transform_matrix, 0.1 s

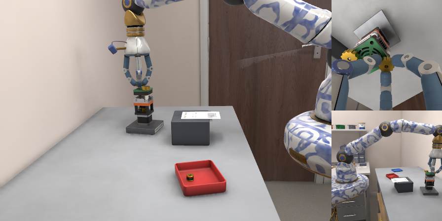R 541 -372 163, 0 1 -100, -11 -99 -1, 19, tips 0 -17 146, 14 9 146, -17 8 146. Base. Camera 698 593 322, -24 -94 -26, -97 26 -4
matrix: 0.993 -0.114 0.000 0.541 -0.114 -0.993 0.011 -0.372 -0.002 -0.011 -1.000 0.163; gripper: 0.019; thumb: 0.000 -0.017 0.146; index: 0.014 0.009 0.146; middle: -0.017 0.008 0.146
base: 0.000 0.000 0.000

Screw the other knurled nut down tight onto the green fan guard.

matrix: 0.808 -0.589 -0.003 0.542 -0.589 -0.808 0.006 -0.372 -0.005 -0.003 -1.000 0.163; gripper: 0.004; thumb: 0.000 -0.007 0.141; index: 0.002 0.001 0.139; middle: -0.003 0.000 0.139
